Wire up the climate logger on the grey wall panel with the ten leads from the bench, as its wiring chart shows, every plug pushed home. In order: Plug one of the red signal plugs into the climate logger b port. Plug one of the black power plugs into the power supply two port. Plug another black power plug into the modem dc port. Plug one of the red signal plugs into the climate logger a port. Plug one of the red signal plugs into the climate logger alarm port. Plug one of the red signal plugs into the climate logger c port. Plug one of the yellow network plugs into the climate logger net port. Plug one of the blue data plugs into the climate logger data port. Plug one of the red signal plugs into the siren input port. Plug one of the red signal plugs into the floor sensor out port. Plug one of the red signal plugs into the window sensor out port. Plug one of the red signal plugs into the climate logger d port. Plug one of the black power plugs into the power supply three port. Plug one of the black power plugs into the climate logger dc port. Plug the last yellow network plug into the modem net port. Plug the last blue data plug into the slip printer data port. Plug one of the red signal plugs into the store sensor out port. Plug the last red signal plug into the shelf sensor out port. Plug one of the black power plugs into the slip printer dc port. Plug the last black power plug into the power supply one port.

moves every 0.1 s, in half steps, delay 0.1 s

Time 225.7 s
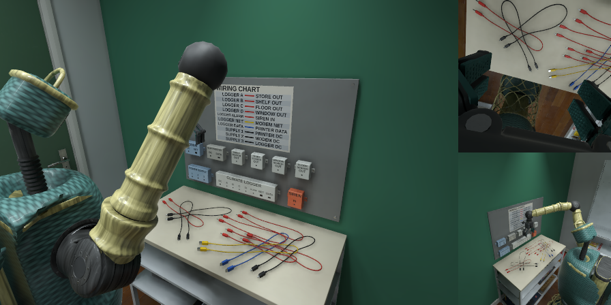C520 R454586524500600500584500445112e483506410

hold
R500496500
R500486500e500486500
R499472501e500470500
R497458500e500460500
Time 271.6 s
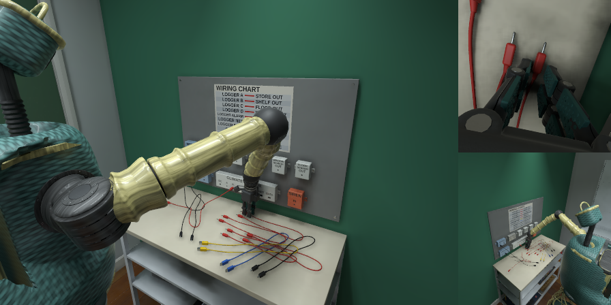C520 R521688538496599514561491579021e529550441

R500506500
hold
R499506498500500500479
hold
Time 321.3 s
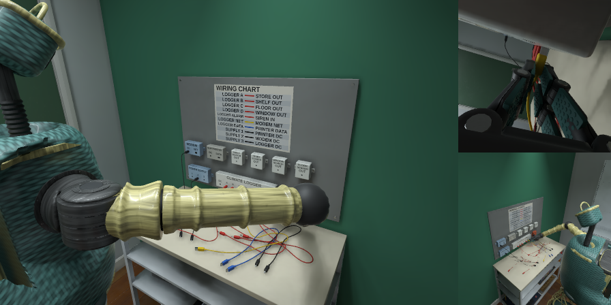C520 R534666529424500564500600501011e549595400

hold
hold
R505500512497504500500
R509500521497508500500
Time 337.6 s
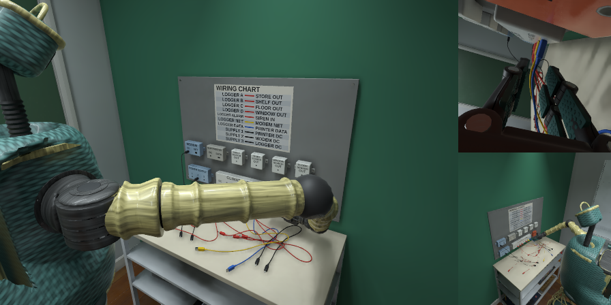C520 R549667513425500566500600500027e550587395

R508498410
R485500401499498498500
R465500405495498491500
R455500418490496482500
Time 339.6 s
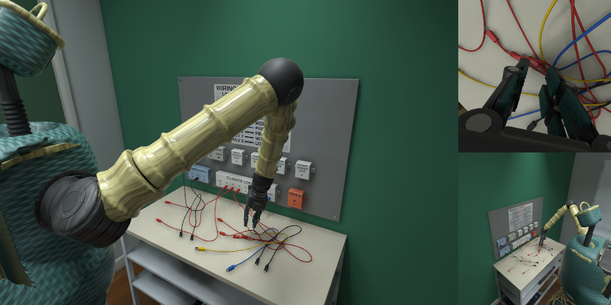C520 R515668491480597511598518513027e527514413

R426498518504422483500e463484559
R424498519506424485500e464484551
R429500518507428486500
R436510517509434489500
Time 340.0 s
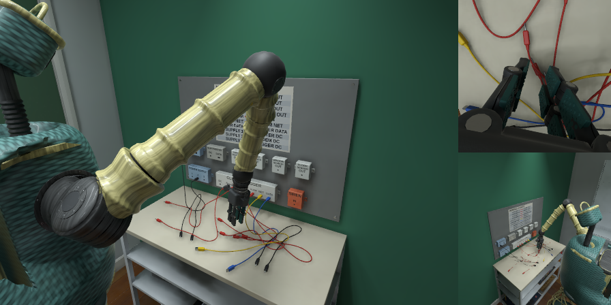C520 R500668495488599506576506565027e519511425

R452528514508448494500
R473550512505470496500
R489558509503488497500
R498548504502496499500
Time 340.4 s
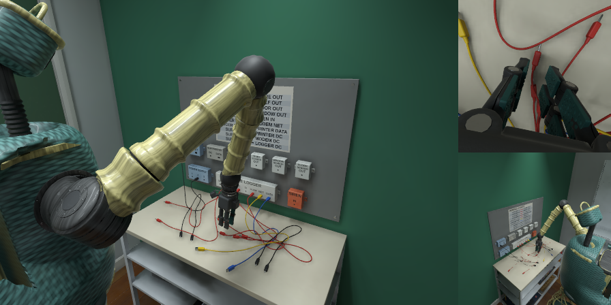C520 R493677497490599507556500583027e515515437

R500528503
R500510500
hold
R500500500
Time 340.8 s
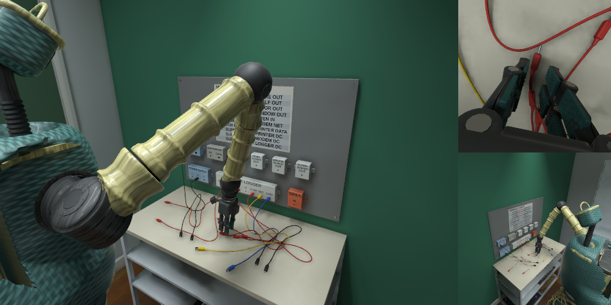C520 R493681497490599507556500583027e515518439

hold
R494500502501500502496
R485500507504500505500
R473502515505500509495
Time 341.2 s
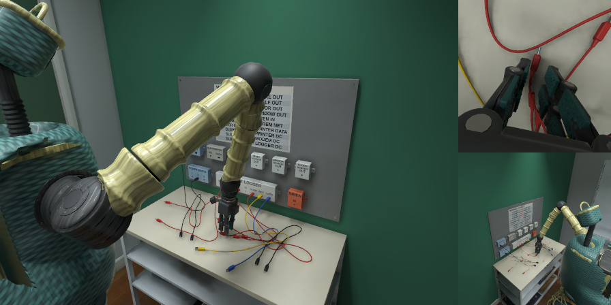C520 R491681498489599508556500583023e516518439

R460506523507500512500
R459514526509502511500
R469524518508502509500
R482526510
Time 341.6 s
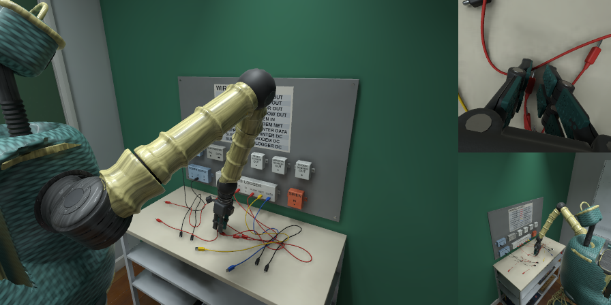C520 R484684503482597513557500582020e518524440

R493522504
R498514501501500502500
R500506500
hold
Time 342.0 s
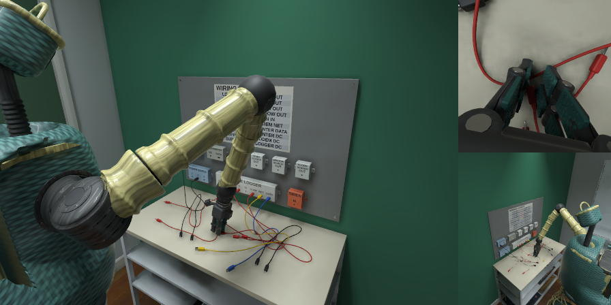C520 R483688503480597514557500582020e519527442

hold
R500500500500500500481
hold
hold
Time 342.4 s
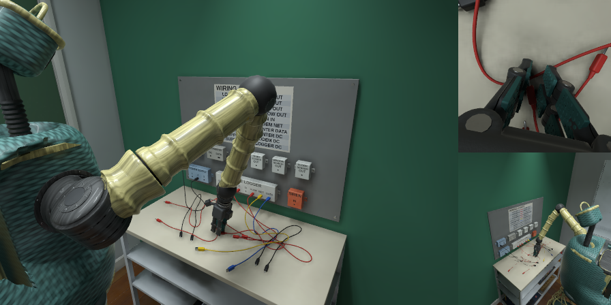C520 R483688503480597514557500582012e519527442

hold
hold
hold
R494492499500498500500
R490484501500496500500
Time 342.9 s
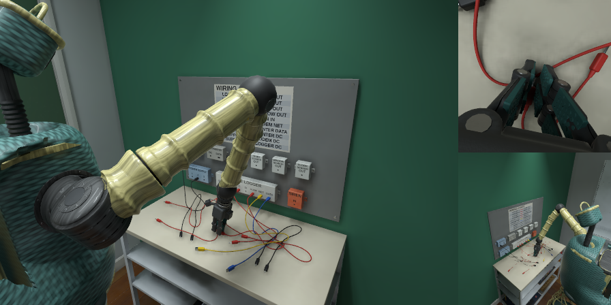C520 R483688503480597514557500582011e519527441

R480474501500494500500
R466470503500490500500e493484498
R446478501500484500500e485484510
R435490500500478500500e476492525
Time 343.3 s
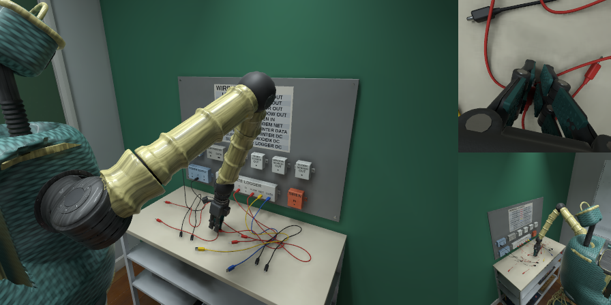C520 R477682504479597513551499586011e517523442

R436502501498480501500e476502533
R444510502498482501500e479510534
R462522501500488500500e484516531
R479526500500494500500
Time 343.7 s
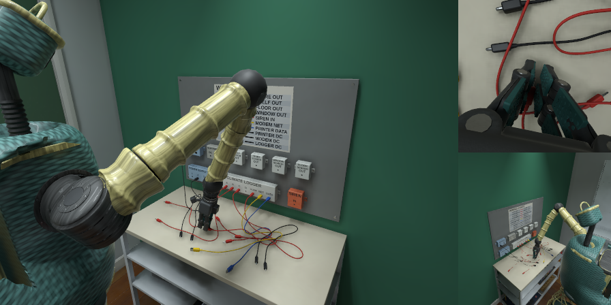C520 R465684504478597509538500592011e511524449

R490520501
R494514499501498502500
hold
R498502501
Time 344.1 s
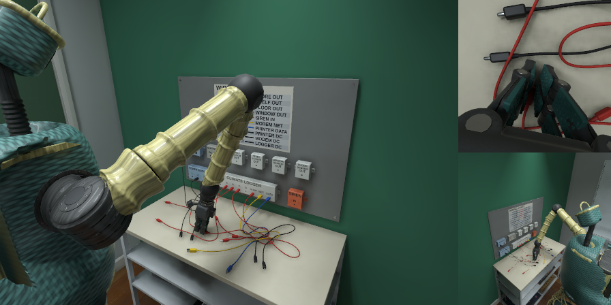C520 R462688504477597509536500593011e511527452

hold
hold
R500498500499500498517
hold
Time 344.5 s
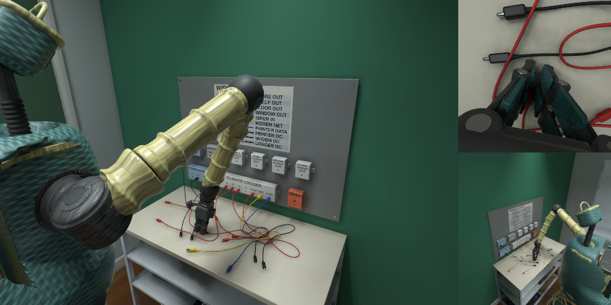C520 R462688504477597509536500593011e511527452

hold
hold
hold
hold
R502488499
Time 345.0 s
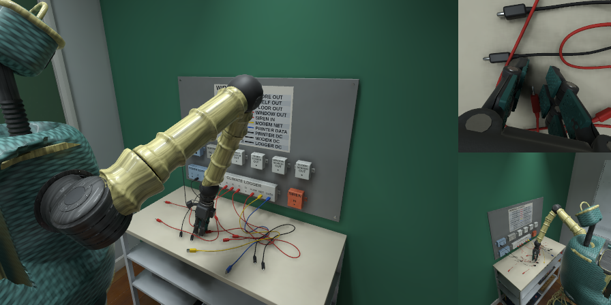C520 R463688504478597509536500593028e510527452

R510474497500500497500
R529468491498500491500
R544470487494500487500
R545482488493500485500
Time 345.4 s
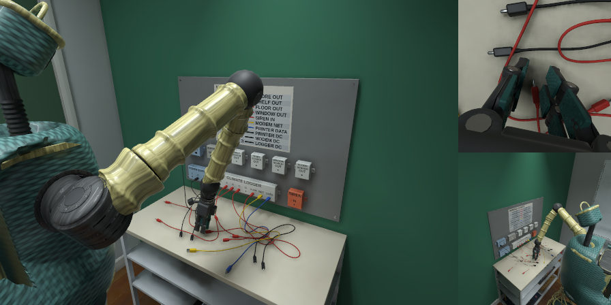C520 R467682503482598508536499593028e509520449

R539494491495500488500
R522500495496500493500
hold
hold
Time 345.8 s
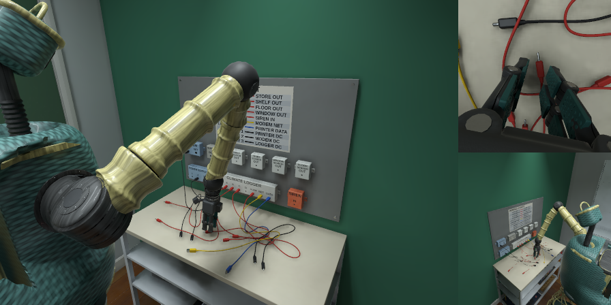C520 R474681501489599504536500593028e506517449

hold
R498502504500484500497
R496504508500468497493
R497510513499454496500
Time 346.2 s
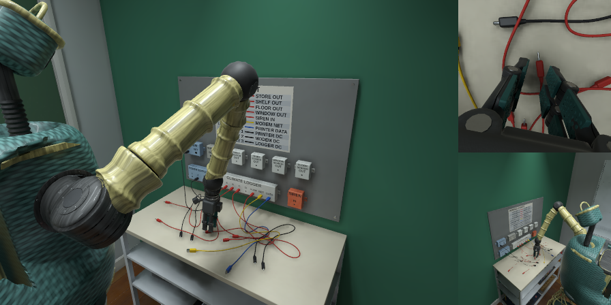C520 R473681502489599503528500596024e508519449

R494514515499448496500
R496524511500462497500
R498530504500482500500e512534511
R508526501
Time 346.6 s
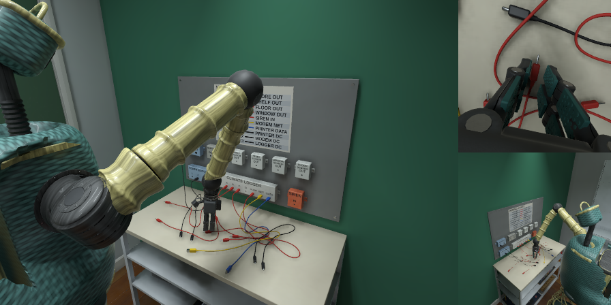C520 R473685504491600500498500600021e511526451

R518518500
R527508501
R527502501
R517502502
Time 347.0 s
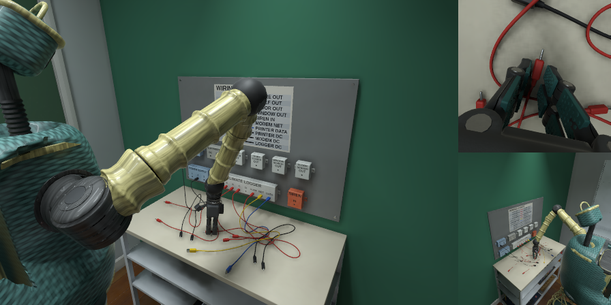C520 R477689504490600500497500600021e515529449

R503504500
R494504499
R489506499
hold
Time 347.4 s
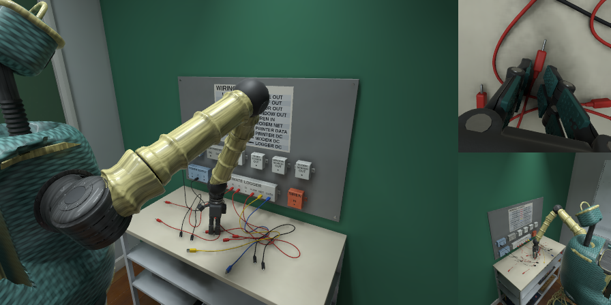C520 R478689504491600500497500600021e514529450

hold
hold
R497504500500500503490
R497504500500500503490
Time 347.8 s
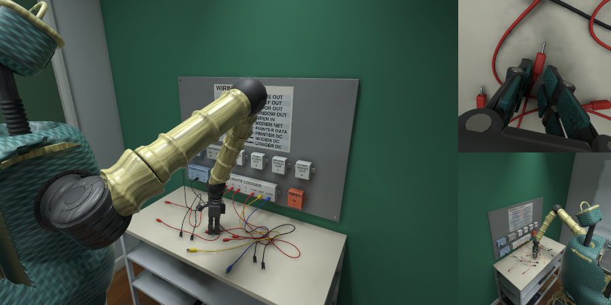C520 R477689504491600500497500600021e514529450

R497502500501500502491
R497502500500500500494
R497502500500500500494
R497502500501500502494
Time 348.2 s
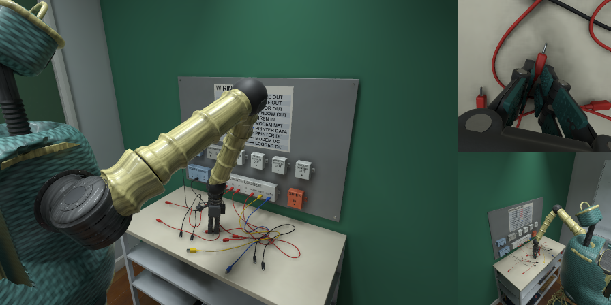C520 R477689504491600500497500600011e513529450

hold
hold
R498492501
R498478501
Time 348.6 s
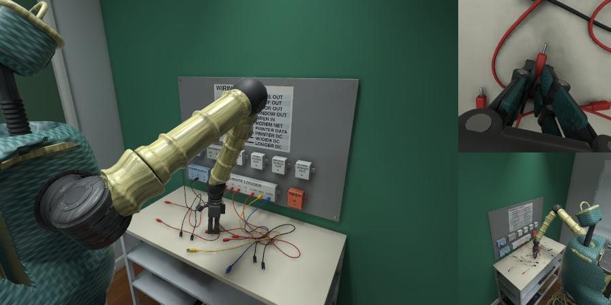C520 R477689504491600500497499600011e514528450

R500450500
R503426497500504500500e510454453
R519420495497516500500e514452442
R540426492497530500500e516456437
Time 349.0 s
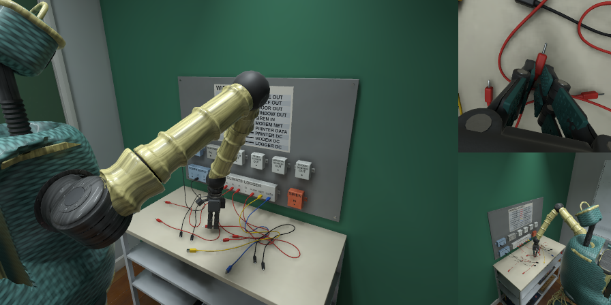C520 R478677504491600501500499600011e515520441

R566450489498550501500e515462440
R589472485500568500500e515468446
R600484482500576500500e510474455
R604486481499578498500e503474463
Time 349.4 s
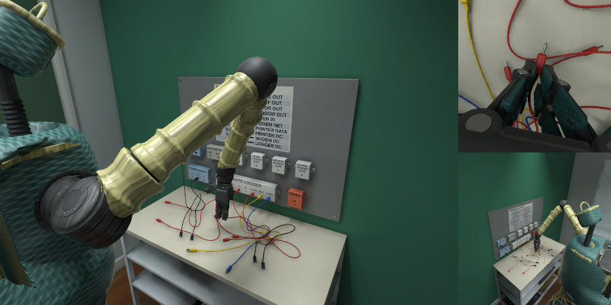C520 R494667501491600504541500591011e519513428

R605486482499580498500e500476472
R604486481499580498500
R604486481499580498500
R604486481499580498500
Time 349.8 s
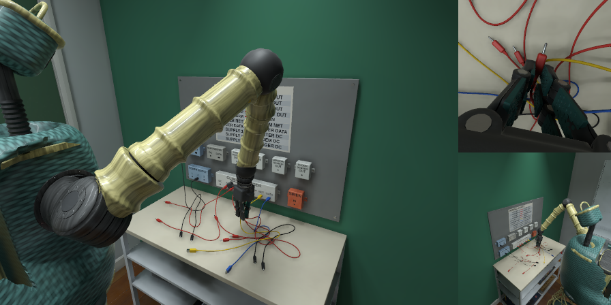C520 R517664497495600508585500552011e519508422

R604486481499580498500
R604488481499578498500
R604486481499578498500
R602486482499578498500e494496505
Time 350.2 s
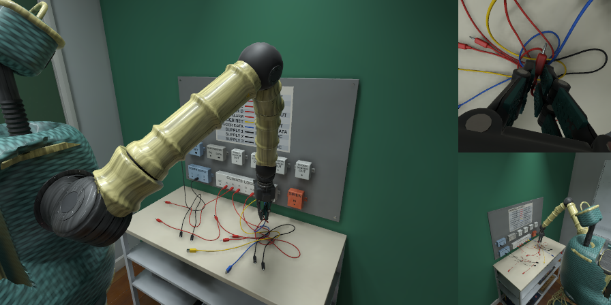C520 R540661493500600509600501494011e518506421

R594490494500568497500e497506513
R583498506500554497500
R566508526499534498500
R546514542499514498500
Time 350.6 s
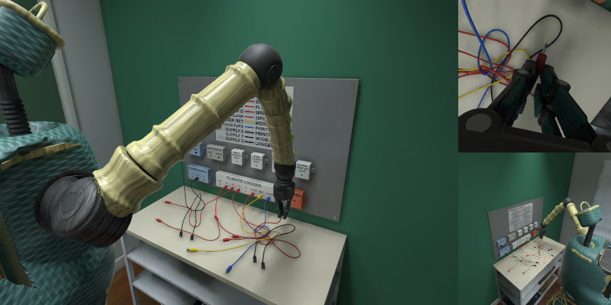C520 R560660492504600508586500449011e519509424

R529512538499504498500
R517508527
R506502513
hold
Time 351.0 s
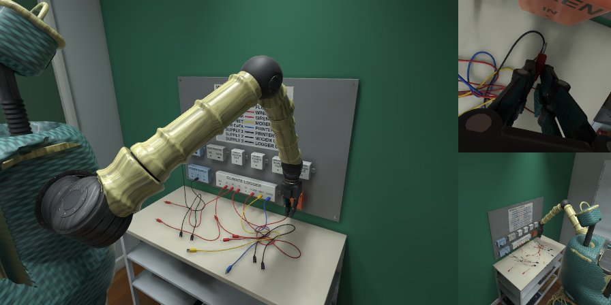C520 R566662499505600507584500446011e520515429

R498498501
hold
hold
R499500511502500499500
R500500521
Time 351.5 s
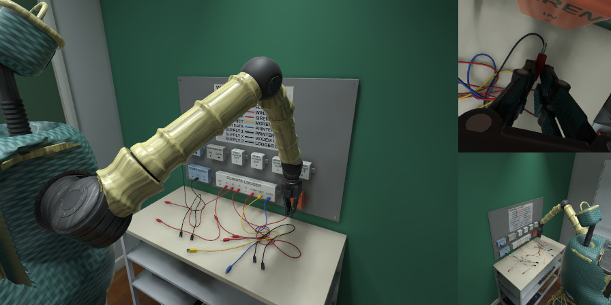C520 R566662500505600507584500446011e520515429

R502500524502500499500
R504500523
R508500519503500500500
R511500517
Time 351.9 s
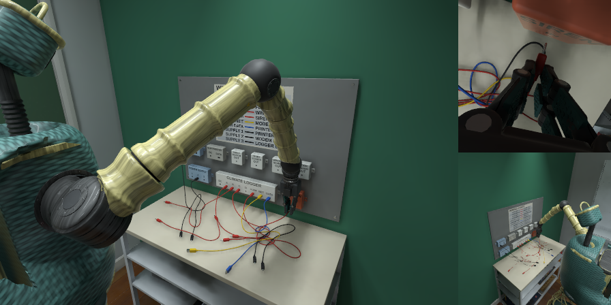C520 R567663505506599508584500446011e520517431

R509500514502500499500
R507498515
hold
R502500506
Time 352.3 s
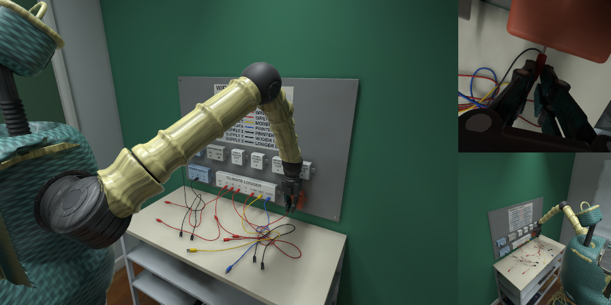C520 R568663507506599509584500446011e520518432

hold
hold
R505498512
R511498519
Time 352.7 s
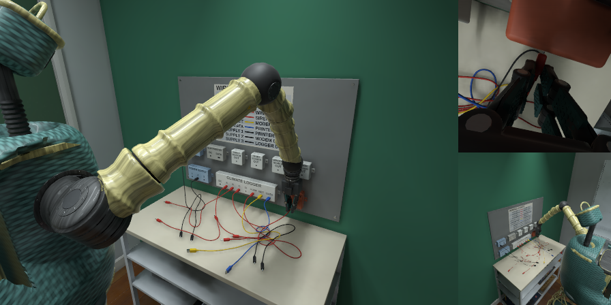C520 R568663507506599509584500446011e520519433

R514500523
R511500519
R506500510
R501500504
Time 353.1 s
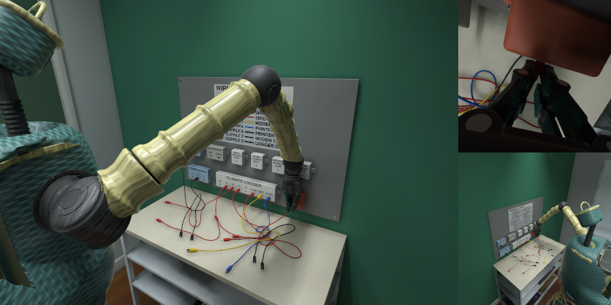C520 R569662509505600508584500446011e520520433

R500500503
hold
hold
R501500504500498500510
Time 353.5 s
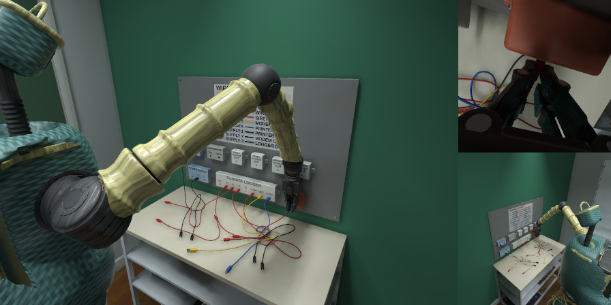C520 R569663509506599509584500446011e520519433

hold
R498500501502500499500
hold
hold
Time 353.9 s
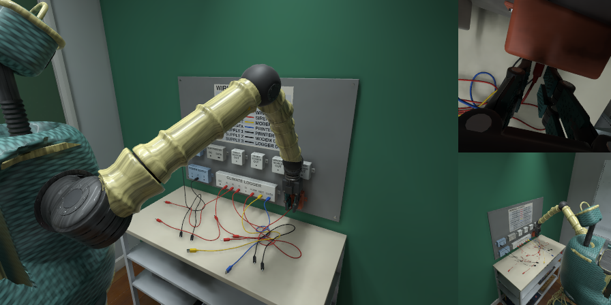C520 R569663509506599509584500446021e520519433

hold
hold
R496494495
R491486486
R476474465
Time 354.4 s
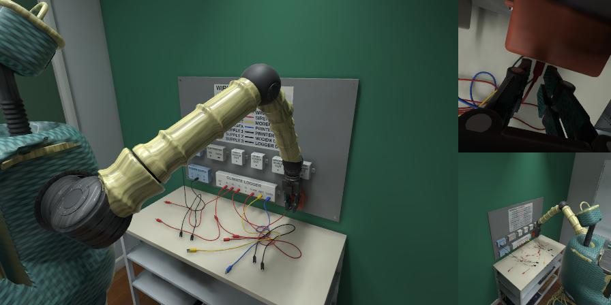C520 R569662508506599509584500446021e520517432

R459466445
R438470432500496500500
R416480434500492500500
R396494459502488499500e464448488
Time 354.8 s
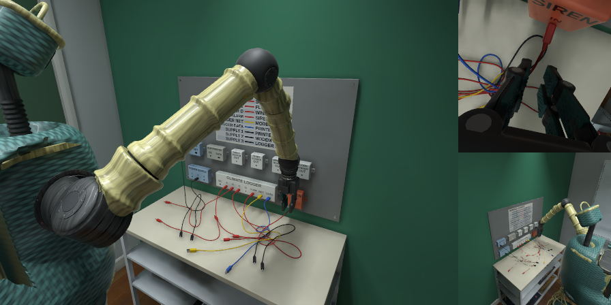C520 R559656496506599510585500448021e514504425

R380506491504482499503e456460516
R370514512504478499503e447470539
R365518522504476499500e440478553
R363520523506476498500e435482559
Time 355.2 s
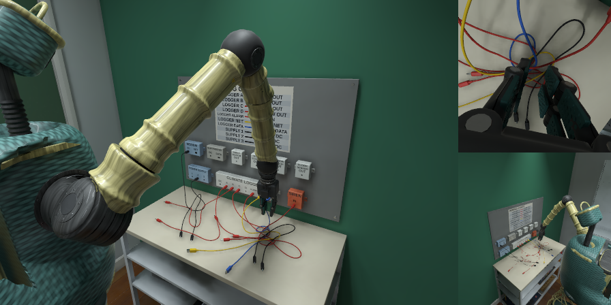C520 R533658495507599514592500460024e502496432

R365518522506476498500
R365518522507476499500
R366520523507476499503
R382530521506478501500
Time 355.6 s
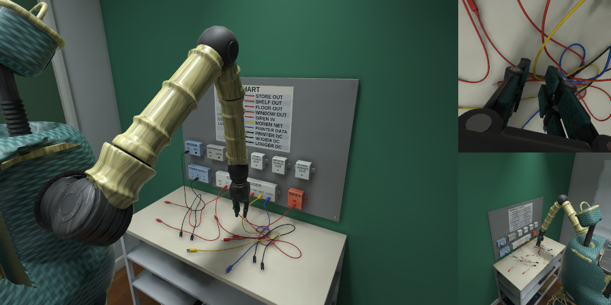C520 R503662500506598520597499477024e484494448

R402540517504482502500
R437558511504488502500
R468568506503494500503
R488560502
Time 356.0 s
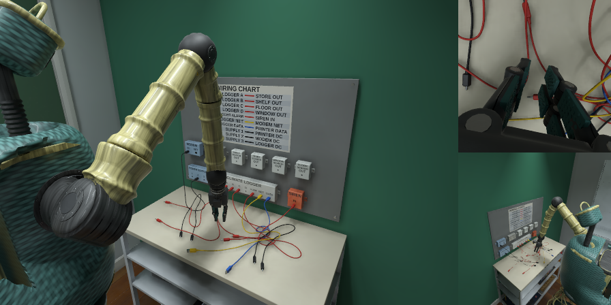C520 R485672503503597524599499489027e474501462

R497540500
R502518499
hold
R500500500500498500500
